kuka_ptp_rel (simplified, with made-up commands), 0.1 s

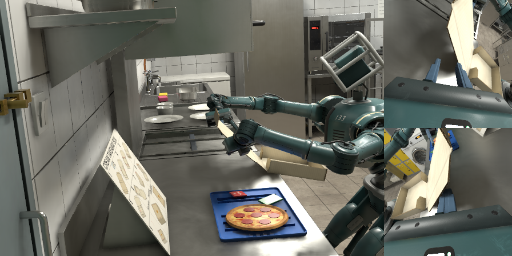R joints 98 41 -88 65 -31 77 -61, 561 -133 130, -5 87 -49, 99 -3 -15, 0. L joints 91 50 -74 75 -44 74 -46, 552 173 129, 9 -85 -52, -96 -22 19, 37. Torso joints 249. Base. Camera 768 1796 575, -4 -98 -21, -100 5 -7

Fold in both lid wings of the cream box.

R: PTP_REL {A1 0.02, A2 0.03, A3 0.00, A4 0.06, A5 -0.01, A6 -0.02, A7 0.02}
L: PTP_REL {A1 -0.59, A2 -1.58, A3 -0.08, A4 -3.43, A5 2.74, A6 4.62, A7 1.14}
L: GRIP(37.1)
